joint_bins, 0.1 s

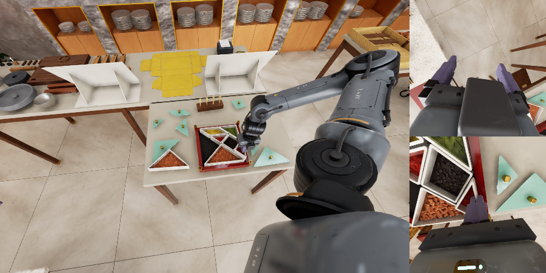R joints 67 105 -106 129 -55 -18 -19, 192 -473 68, 0 -1 -100, -81 -59 0, 3. L joints 55 -1 -2 62 0 -87 2, 774 227 284, 50 0 -87, 0 -100 0, 94. Torso joints 457. Base. Head -61 58. Camera 193 -60 775, 25 -46 -85, -88 -48 0

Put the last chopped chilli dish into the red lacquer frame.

127 127 127 128 130 127 128 0 128 128 128 128 128 128 128 255 128 128 128 128 128 128
